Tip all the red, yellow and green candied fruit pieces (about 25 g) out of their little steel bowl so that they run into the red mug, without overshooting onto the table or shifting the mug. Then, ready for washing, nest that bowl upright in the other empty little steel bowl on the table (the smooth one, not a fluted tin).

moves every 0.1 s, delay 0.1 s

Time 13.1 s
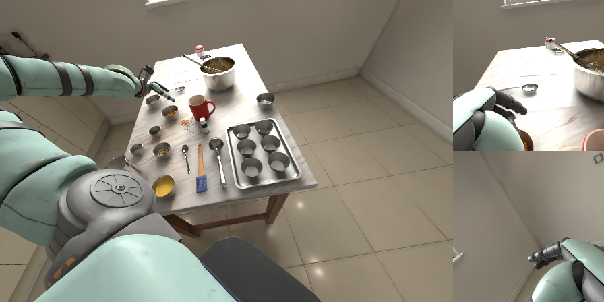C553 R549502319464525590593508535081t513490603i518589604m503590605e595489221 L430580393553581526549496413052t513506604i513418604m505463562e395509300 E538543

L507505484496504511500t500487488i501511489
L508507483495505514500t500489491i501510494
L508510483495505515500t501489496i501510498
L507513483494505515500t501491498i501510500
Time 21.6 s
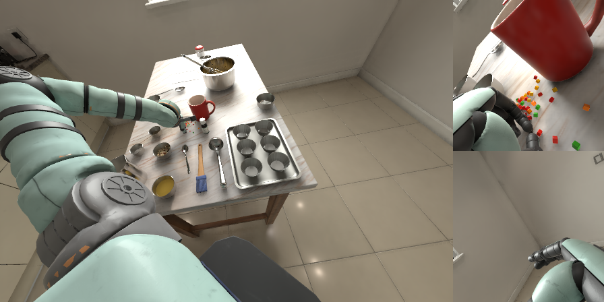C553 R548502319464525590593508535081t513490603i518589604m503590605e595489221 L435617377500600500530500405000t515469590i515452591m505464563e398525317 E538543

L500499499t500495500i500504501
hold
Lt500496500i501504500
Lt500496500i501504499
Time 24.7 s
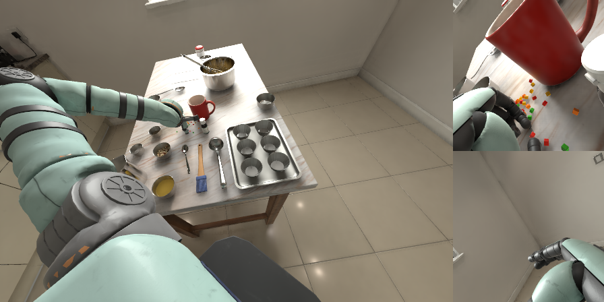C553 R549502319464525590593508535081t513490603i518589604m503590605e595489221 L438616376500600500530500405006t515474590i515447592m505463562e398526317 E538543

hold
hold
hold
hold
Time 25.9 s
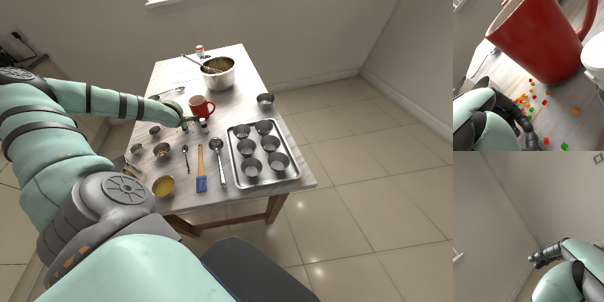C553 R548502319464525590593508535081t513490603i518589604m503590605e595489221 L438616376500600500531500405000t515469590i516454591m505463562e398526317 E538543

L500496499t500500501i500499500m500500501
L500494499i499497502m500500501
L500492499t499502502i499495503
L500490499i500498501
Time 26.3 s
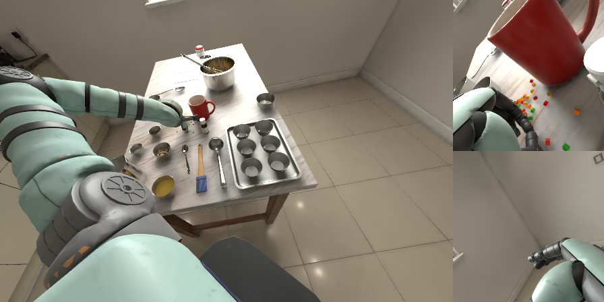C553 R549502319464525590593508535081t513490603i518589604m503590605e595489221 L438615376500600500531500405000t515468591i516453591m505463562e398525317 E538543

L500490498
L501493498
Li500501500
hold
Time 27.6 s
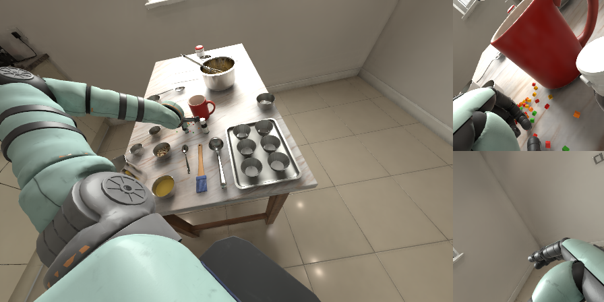C553 R549502319464525590593508535081t513490603i518589604m503590605e595489221 L438615377498600505531506405004t514473591i515448592m505463562e398526317 E538543

L500501498
hold
Lt500501500
Lt500496500i500503500
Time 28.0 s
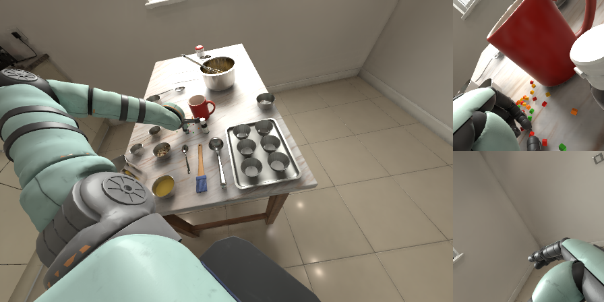C553 R549502319464525590593508535081t513490603i518589604m503590605e595489221 L438616377498600505530506405004t514472590i515448592m505463562e398527318 E538543

L500499499t500494500i500505500
Lt500496500
Lt500497500i500505500
Lt500498500i500505500
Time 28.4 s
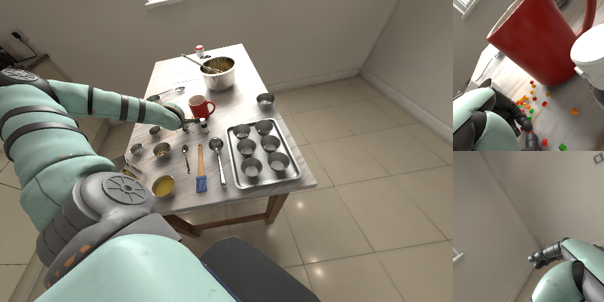C553 R549502319464525590593508535081t513490603i518589604m503590605e595489221 L438616377498600505531506405000t514468590i515451592m505463562e399527318 E538543

Lt500497500i501505500
Lt500497500i501505499
Lt501496500i501505499
Lt500496500i500504499
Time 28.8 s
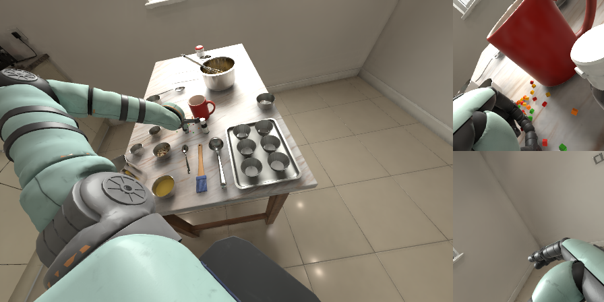C553 R549502319464525590593508535081t513490603i518589604m503590605e595489221 L438616377498600505531506405000t514466591i516456592m505464562e399527318 E538543

Lt500496500i500504499
Lt501495499
Lt501494499
Lt501495497i501505497
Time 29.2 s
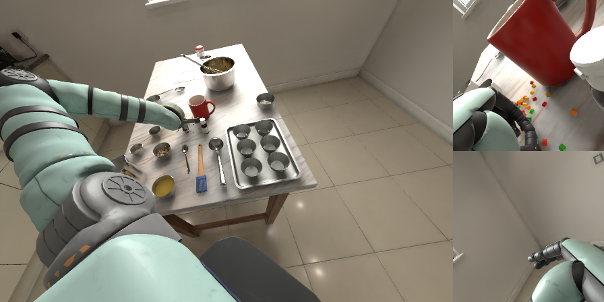C553 R548502319464525590593508535081t513490603i518589604m503590605e595489221 L438616377498600505530506405000t514465592i516457592m505464562e398527318 E538543

Lt502492495i502507495m500500498
Lt502489492i502511492m500500497
Lt504481485i504518485
Lt504481486m500500497
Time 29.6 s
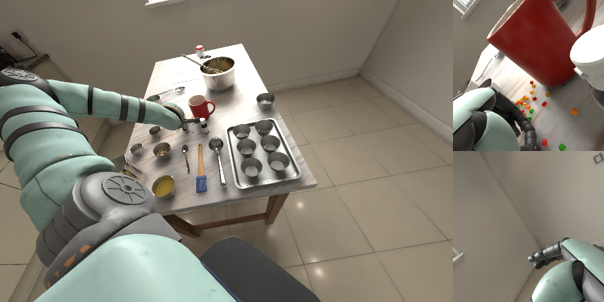C553 R548502319464525590593508535081t513490603i518589604m503590605e595489221 L438616377498600505531506405000t514464591i516457592m505463560e398527318 E538543

hold
Lm500500497
hold
Lm500500497
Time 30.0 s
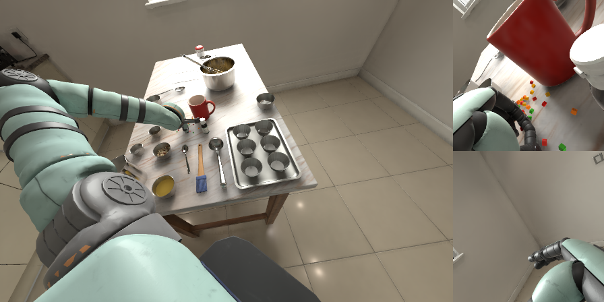C553 R548502319464525590593508535081t513490603i518589604m503590605e595489221 L438616377498600505530506405000t514464591i516457592m505463557e398527318 E538543

hold
Lm500500498
Lm500499498
L500498499
L500497499
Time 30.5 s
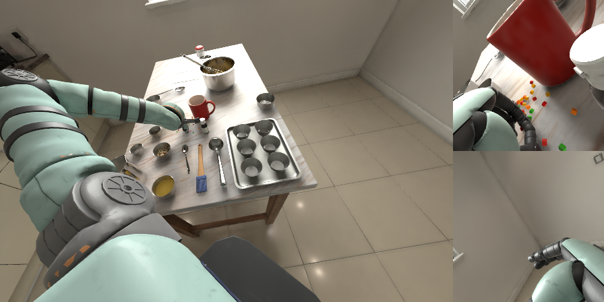C553 R548502319464525590593508535081t513490603i518589604m503590605e595489221 L438616377498600505530506405000t514464591i516457592m505463554e398527318 E538543

L500495499
L500492499
L500490499
L500490498
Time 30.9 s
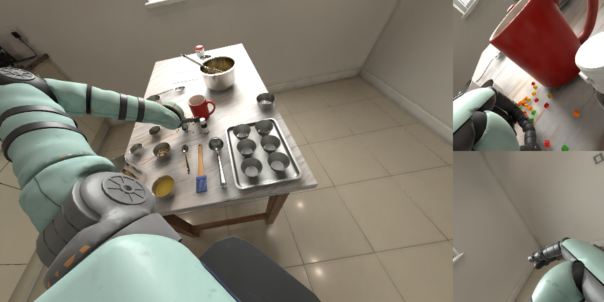C553 R549502319464525590593508535081t513490603i518589604m503590605e595489221 L438615377498600505530506405000t514464591i516457592m505462553e398525317 E538543

L500491498
Lt503484489i503515489
Lt503487491i503512491m500499498
Lt502491494i502508494
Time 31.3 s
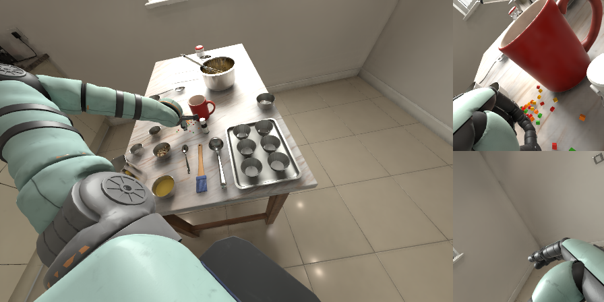C553 R549502319464525590593508535081t513490603i518589604m503590605e595489221 L438612376498600505530506405000t514464591i516457592m505462553e398524316 E538543

Lt501496497i501504497m500499498
Lt501499498i501501499
Lm500500501
L503499497t501500498i501500499m500501503
L506499494t500502500i499497500m500501505
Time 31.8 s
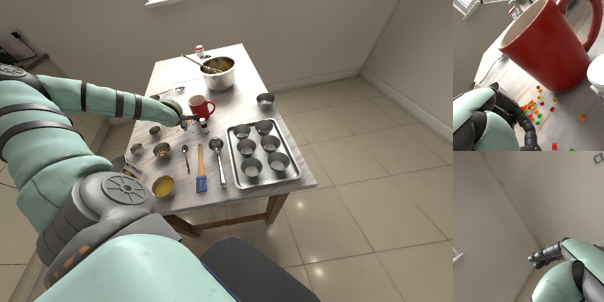C553 R549502319464525590593508535081t513490603i518589604m503590605e595489221 L438612376498600505530506405000t514465590i517457592m505461551e398524316 E538543

L508499492t500505500i499495500m500501506
L508500491i499495501m500502507
L505500493m500501507
L502499496t500500501i499499500
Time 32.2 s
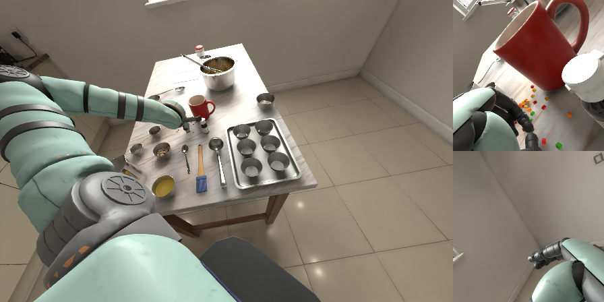C553 R549502319464525590593508535081t513490603i518589604m503590605e595489221 L441613373498600505531506405000t514470590i516452592m505464559e398525317 E538543

hold
Li500501500
Lt500502500i500498500
L500500499t500504500i499496500
L500502499i499496500
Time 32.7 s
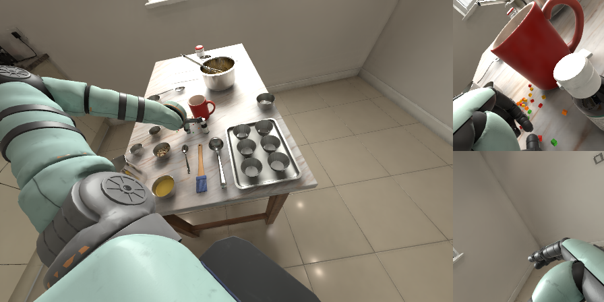C553 R548502319464525590593508535081t513490603i518589604m503590605e595489221 L442613373498600505530506405001t514470591i515450592m505463563e399526317 E538543

L500504499
L500505499i500499500
L500504498
L500502498
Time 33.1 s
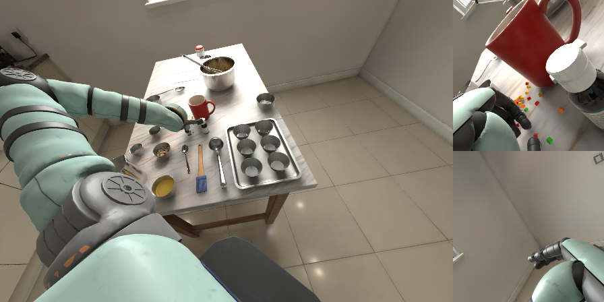C553 R549502319464525590593508535081t513490603i518589604m503590605e595489221 L442615373498600505531506405005t514473591i515447592m505463563e399527318 E538543

hold
L500499499
Lt500496500i500503500
Lt500495500i500504500
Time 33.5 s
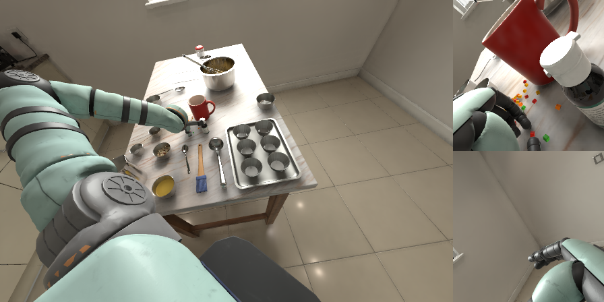C553 R549502319464525590593508535081t513490603i518589604m503590605e595489221 L442616373498600505530506405005t514473590i515447592m505463563e399528318 E538543

Li500504500
Lt500501500i500501500
Lt501494496i501507496m500500498
Lt502487492i503513491m500500497
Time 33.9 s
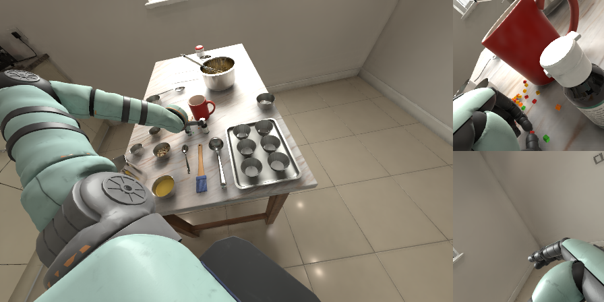C553 R548502319464525590593508535081t513490603i518589604m503590605e595489221 L442617373498600505531506405000t514469589i515452591m505464562e399528318 E538543

Lt503485491i504515490
Lt502489494i502511495m500500497
Lt500504503i499497503m500500502
Li499497503m500500502
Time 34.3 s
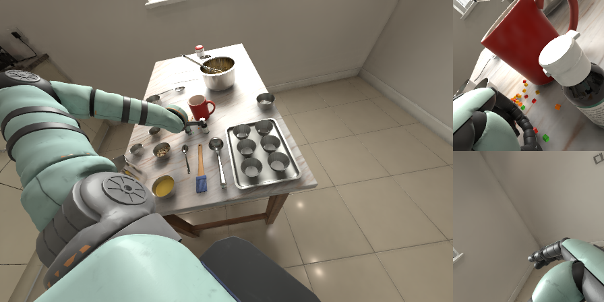C553 R548502319464525590593508535081t513490603i518589604m503590605e595489221 L442617373498600505531506405000t515465589i516457589m505464559e399528318 E538543

hold
Li500498501m500500502
hold
hold
Lt499501501
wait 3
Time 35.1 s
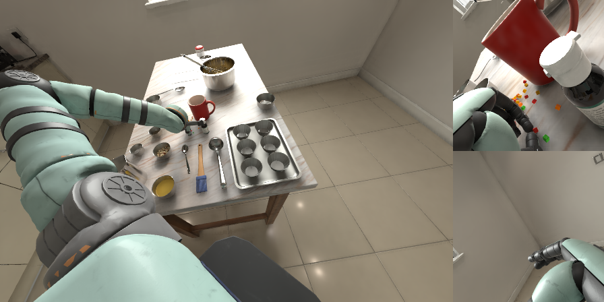C553 R549502319464525590593508535081t513490603i518589604m503590605e595489221 L442616373498600505530506405000t514468590i516453591m505464563e399528318 E538543

hold
hold
hold
L500497499
L500495499
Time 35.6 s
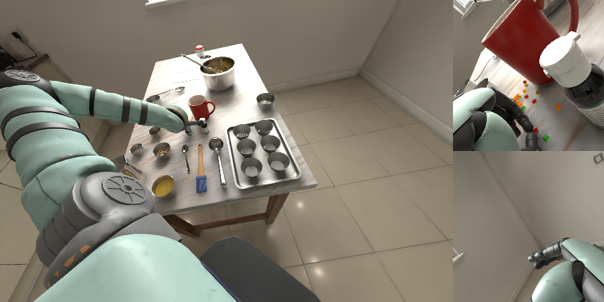C553 R548502319464525590593508535081t513490603i518589604m503590605e595489221 L442616373498600505531506405000t514468590i516453591m505464563e399528318 E538543

L500493499
L500492498
L500491498
L501490499
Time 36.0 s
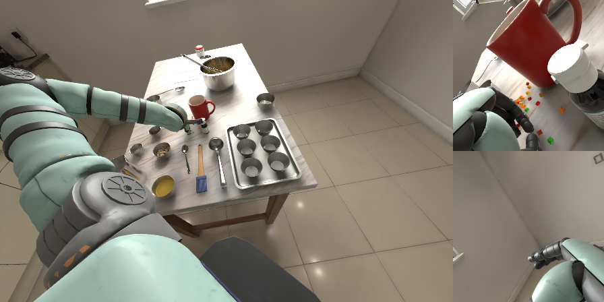C553 R548502319464525590593508535081t513490603i518589604m503590605e595489221 L442614373498600505531506405000t514468591i516453592m505464563e399525317 E538543

L500493499
hold
L500498499
hold
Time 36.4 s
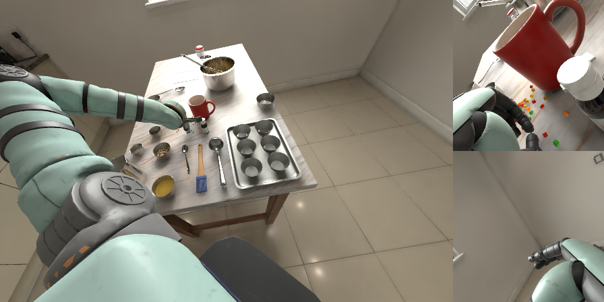C553 R549502319464525590593508535081t513490603i518589604m503590605e595489221 L442612373498600505531506405000t514468591i516453592m505464563e398525317 E538543

Lt500503499i499497500
L502494499499500500500t500509501i498492500
L504489500497500499500t500511500i498489500
L504487501496500499500
L504488500497500499500
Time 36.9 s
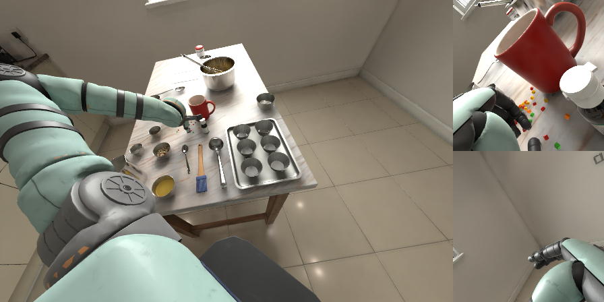C553 R549502319464525590593508535081t513490603i518589604m503590605e595489221 L443610373499600503531503405008t514476591i515446592m505464563e399524316 E538543

L503492500
hold
hold
hold
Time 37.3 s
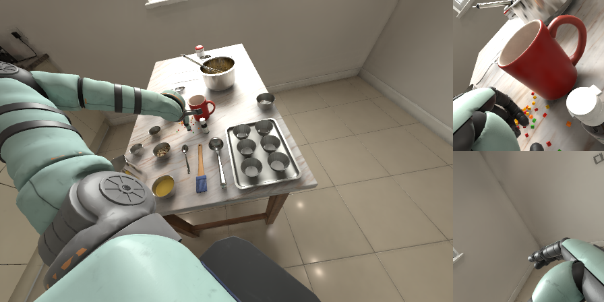C553 R548502319464525590593508535081t513490603i518589604m503590605e595489221 L444608374500600500531500405015t514480591i514441592m505464563e399523316 E538543

Lt500501501i500499502
Lt500505506i500493508m499499509
Lt500516513i502482513m499488529
Lt501524512i502475510m499469539
Lt501525506i504479504m501451531
Lt498515500i504491500m501464514
